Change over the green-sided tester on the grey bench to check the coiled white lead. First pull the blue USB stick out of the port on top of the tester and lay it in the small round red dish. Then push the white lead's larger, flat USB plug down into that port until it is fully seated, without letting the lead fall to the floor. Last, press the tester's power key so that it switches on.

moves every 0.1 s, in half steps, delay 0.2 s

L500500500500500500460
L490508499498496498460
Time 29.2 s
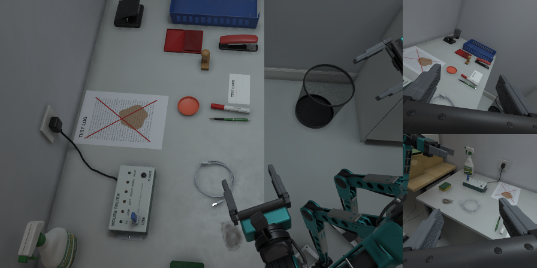C563 R599684377413532463454475585094e685717434 L524691318476521595595483527094e573744260

L476518497492488494460
L460530496487482489460
L448538495485476485464
L442542493483472485500
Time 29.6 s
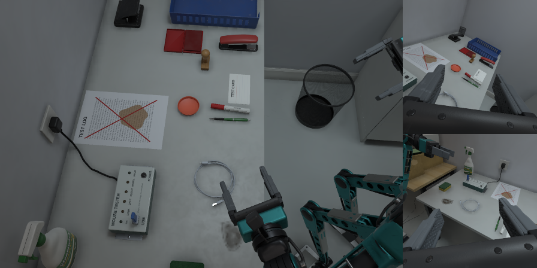C563 R599684377413532463454475585094e685717434 L522693318473524593593482532082e573743259

L439544491481472485500
L439544491481472485500
L439544491481472485500
L439544491481472483500
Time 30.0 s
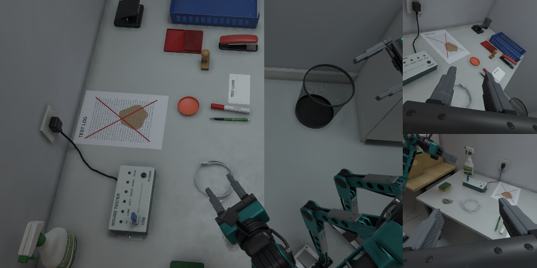C563 R599684377413532463454475585094e685717434 L508703317458541581581477554046e572740255

L439544491481472483500
L439546489481472485500
L439546489481472485500
L439546489483472485500
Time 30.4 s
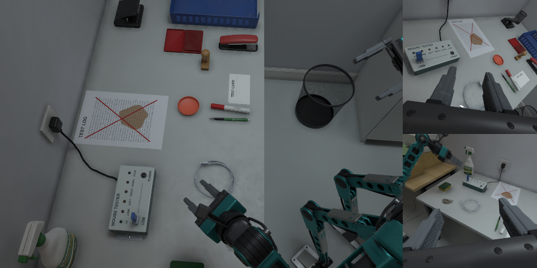C563 R599684377413532463454475585094e685717434 L494713315449558564565477573046e567734252

L437546489483472485500
L437548491481472485500
L435548491481472485500
L435548490481472485500e455454520
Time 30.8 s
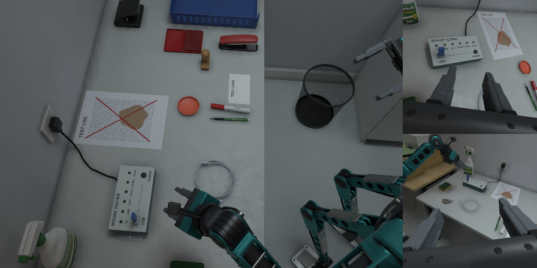C563 R599684377413532463454475585094e685717434 L480723313445571544545482587046e560726251

L433548488483472485500e454458533
L435548488483472485500e455470549
L435548488483472485500
L448540493485478487500
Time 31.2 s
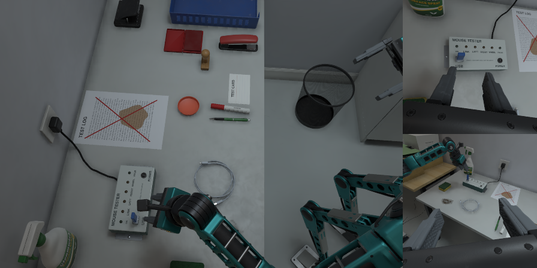C563 R599684377413532463454475585094e685717434 L467733311447581524527490596046e550715255

L462528496489484491500
L480514501494492496500
L494506502
L500502502500500500500
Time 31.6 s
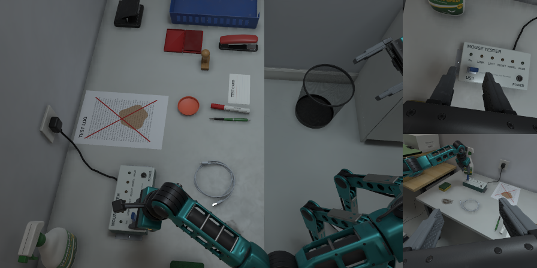C563 R599684377413532463454475585094e685717434 L455742308453588504508499600046e543713269

hold
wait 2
L498512504500500500490
L494528508
L493542510
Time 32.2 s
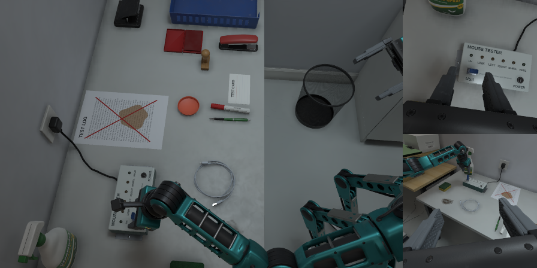C563 R599684377413532463454475585094e685717434 L455743308453588504508500600046e542713270

L493546510
L488538509
L486528507
L484518503
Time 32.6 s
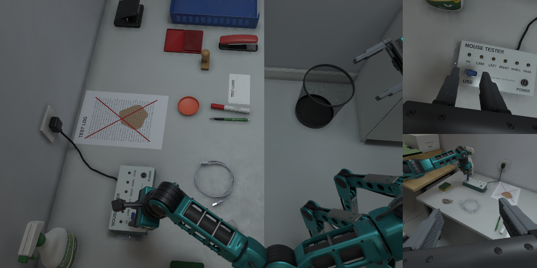C563 R599684377413532463454475585094e685717434 L454751310453588504508500600036e542716273

L486514501
L492508500
hold
hold
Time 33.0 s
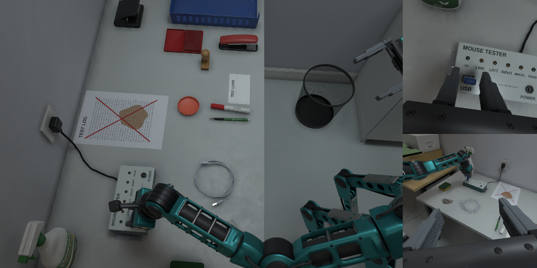C563 R599684377413532463454475585094e685717434 L450755311453588504508500600036e542716277

L500500500500498500464
hold
hold
hold
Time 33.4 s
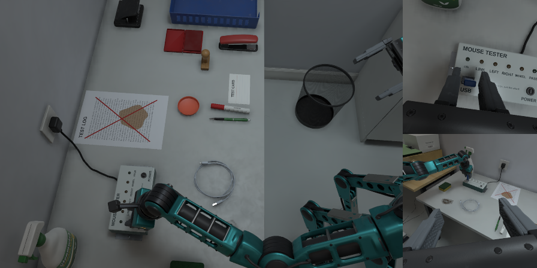C563 R599684377413532463454475585094e685717434 L450756311453588503507500600032e542716277

hold
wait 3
L500490500
L498480500
L498468500
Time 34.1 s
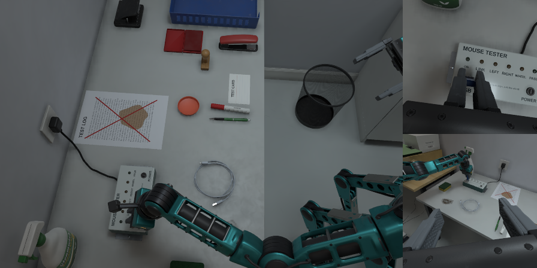C563 R599684377413532463454475585094e685717434 L450756311453588503507500600017e542716277

L500456502
L505446512502504506500
L514460529502508504500
L525480559504516508500
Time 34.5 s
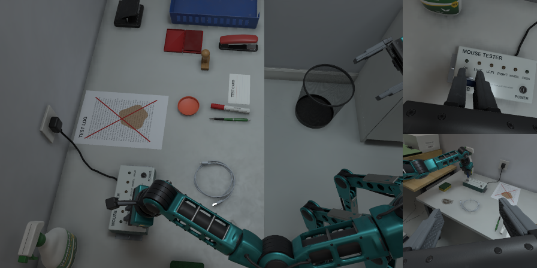C563 R599684377413532463454475585094e685717434 L450749312453588504508500600017e541714277

L535496586507524512500e512528499
L541506598507526514500e514534505
L544506602507528514500e513530509
L544504602509528516500
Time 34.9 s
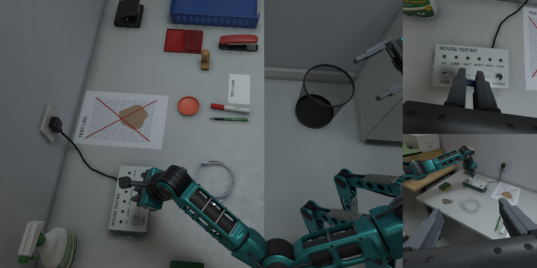C563 R599684377413532463454475585094e685717434 L455745324448585512519498598017e542716276

L544504602509528516500
L544504602509528514500
L544504602507528514500
L546504604507528516500
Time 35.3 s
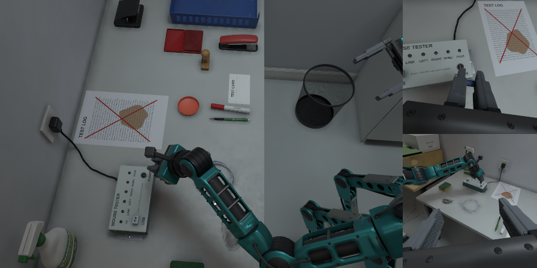C563 R599684377413532463454475585094e685717434 L466746349443576530542495591017e545723279

L546502602509528516500
L546502602509528516500
L543502600509528516500
L543502596509526514500
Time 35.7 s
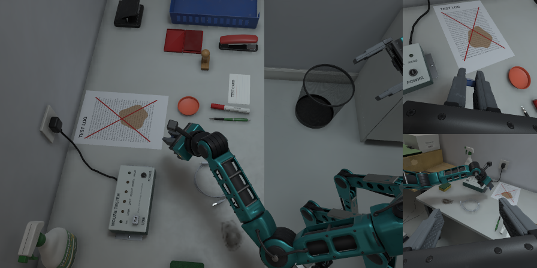C563 R599684377413532463454475585094e685717434 L476747371443568547561496579017e546727285

L539504584507524512500
L529502562505518510500
L518500541504512506500
L511502519
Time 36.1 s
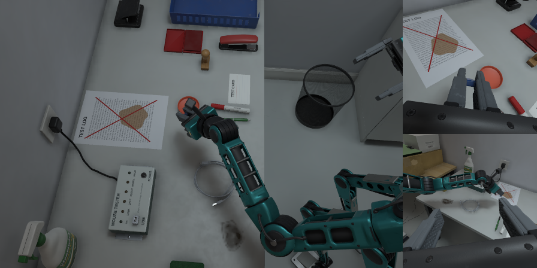C563 R599684377413532463454475585094e685717434 L485747391447559561575499566017e548731294

hold
L500500500
hold
L500500502
L499508516
L498520532
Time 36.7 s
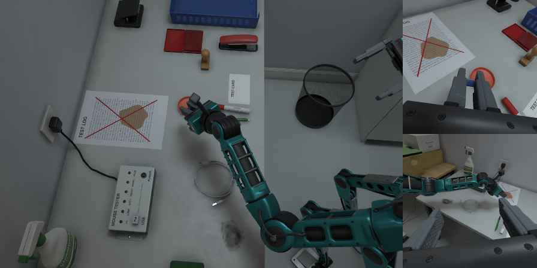C563 R599684377413532463454475585094e685717434 L487747395448557563577500564017e549732296

L495532552
L494542566
L494542572500498502500
L496542568
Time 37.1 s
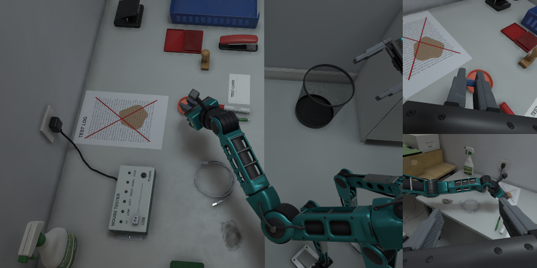C563 R599684377413532463454475585094e685717434 L486750400448557563577499564017e550732304

L497536548
L497532524
L498528508
L500526502
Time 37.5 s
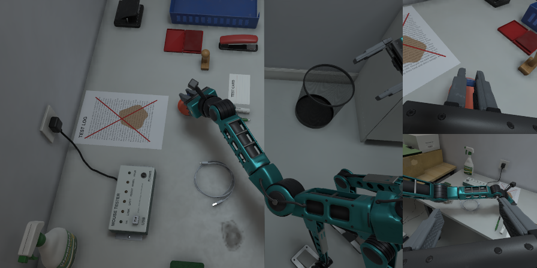C563 R599684377413532463454475585094e685717434 L485761416447557563577500564017e553730319

L502516500
L500506500
hold
hold
